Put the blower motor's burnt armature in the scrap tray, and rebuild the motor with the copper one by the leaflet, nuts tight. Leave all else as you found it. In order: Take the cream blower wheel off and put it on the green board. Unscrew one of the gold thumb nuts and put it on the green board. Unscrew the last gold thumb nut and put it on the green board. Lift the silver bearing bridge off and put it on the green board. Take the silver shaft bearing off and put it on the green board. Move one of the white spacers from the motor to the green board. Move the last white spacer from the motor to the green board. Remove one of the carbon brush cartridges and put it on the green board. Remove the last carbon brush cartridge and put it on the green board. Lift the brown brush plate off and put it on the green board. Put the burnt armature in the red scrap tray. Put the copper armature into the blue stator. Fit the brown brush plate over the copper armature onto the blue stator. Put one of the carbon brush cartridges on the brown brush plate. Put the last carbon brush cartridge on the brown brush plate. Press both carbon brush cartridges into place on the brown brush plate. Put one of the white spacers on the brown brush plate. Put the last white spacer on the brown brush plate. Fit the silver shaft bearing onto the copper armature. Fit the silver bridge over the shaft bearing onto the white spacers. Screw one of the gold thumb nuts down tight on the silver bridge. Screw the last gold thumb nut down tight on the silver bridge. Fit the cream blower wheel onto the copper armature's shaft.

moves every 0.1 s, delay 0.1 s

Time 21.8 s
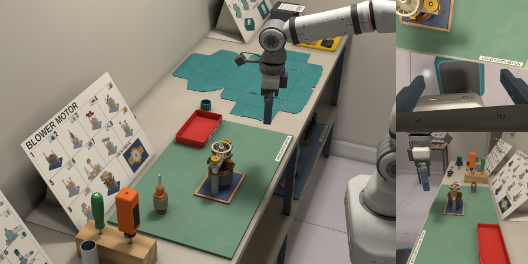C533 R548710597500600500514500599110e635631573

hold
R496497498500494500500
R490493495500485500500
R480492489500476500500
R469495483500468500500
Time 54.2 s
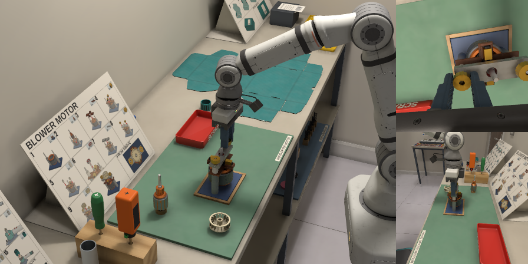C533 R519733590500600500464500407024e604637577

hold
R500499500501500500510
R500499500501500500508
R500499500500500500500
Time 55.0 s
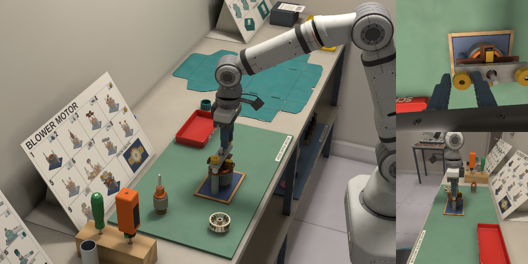C533 R519733590500600500463500407032e604637577

R501499500500556500500
R500499500500558500500
R500500500500558500500
R500500500500558500500
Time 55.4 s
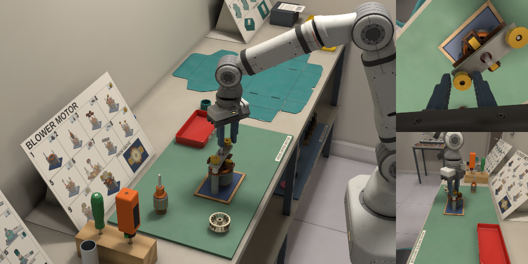C533 R519733590500600500409500458032e604637577

R500500500500558500500
R500500500500558500500
R500500500500558500500
R500500500500558500500
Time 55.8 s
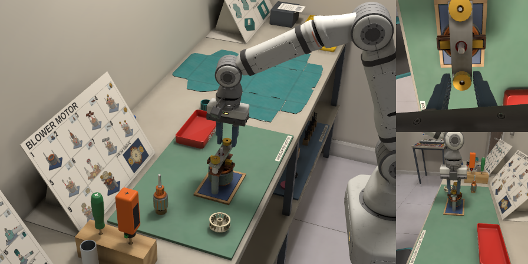C533 R519733590500600500410500543032e604637577

R500500500500558500500
R500500500500558500500
R500499500500558500500
R500499500500558500500
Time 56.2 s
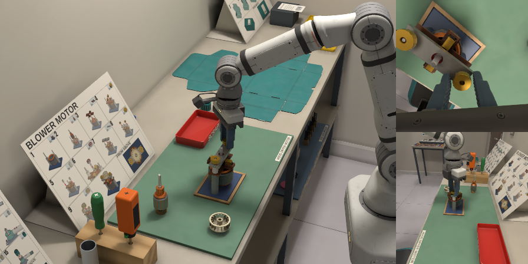C533 R519733590500600500474500597032e604637577

R500500500500558500500
R500500500500558500500
R500500500500558500500
R501500500500558501500
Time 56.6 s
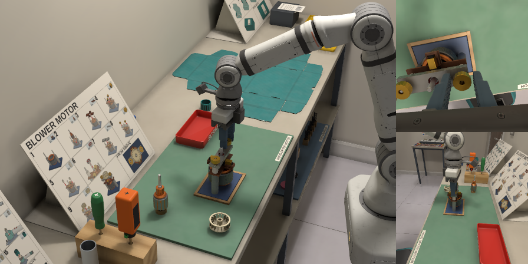C533 R519733590500600500557500582032e604637577

R501500500500558501500
R500499500500558500500
R499500500500558500500
R500500500500558500500
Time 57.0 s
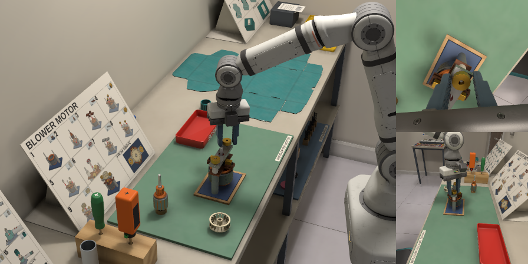C533 R519733590500600500600500509032e604637577

R501500500500558500500
R500499500500558501500
R500500500500558501500
R500500500500554500468
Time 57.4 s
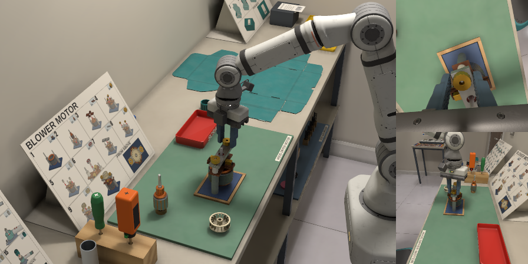C533 R519733590500600500571500430032e604637577

R500500500500534500500
R500500500500512500500
hold
R500500500500496500500
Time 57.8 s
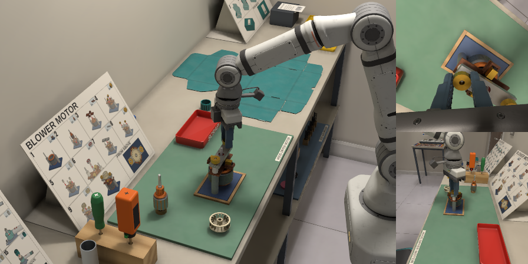C533 R519733590500600500527500404024e604637577

R500500500500476500500
R500500500500455500500
R500499500500446500500
R500499500500444500500
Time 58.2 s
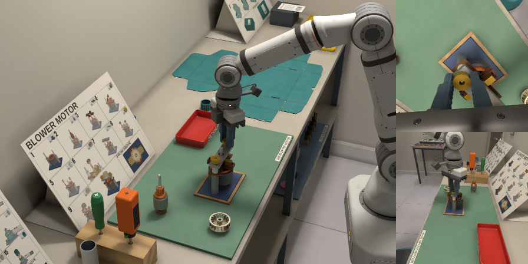C533 R519733590500600500558500418024e604637577

R500499500500444500500
R500499500500444500500
R500499500500444500500
R500500500500443500500
